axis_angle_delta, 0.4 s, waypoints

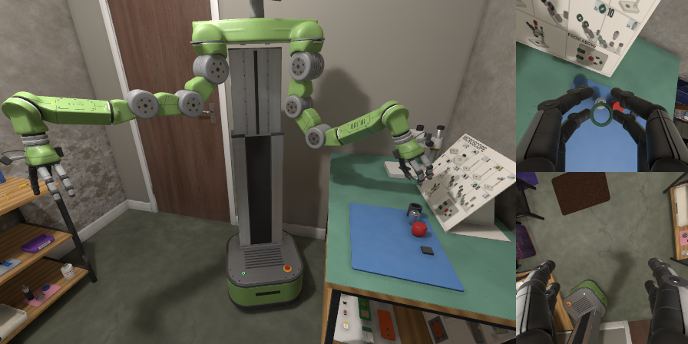R 431 -697 996, 15 2 -99, -58 -81 -11, 126, tips 18 -74 147, 18 74 147, -18 74 147, -18 -74 147. L 437 534 951, 26 44 -86, 96 -12 24, 22, tips 19 19 147, 18 -19 147, -18 -23 147, -18 22 147. Base. Camera 1150 -123 1348, -90 9 -42, 11 99 -3

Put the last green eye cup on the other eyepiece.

right position: 0.0 0.0 0.0; ring: 0.0 0.0 0.0
left position: -11.1 3.4 3.6; rotation: -0.12 -0.13 0.98 33.0; thumb: 0.0 0.1 0.0; index: 0.0 -0.1 0.0; middle: 0.0 1.6 -0.5; ring: 0.0 -1.4 -0.4
base: 0.0 0.0 0.0
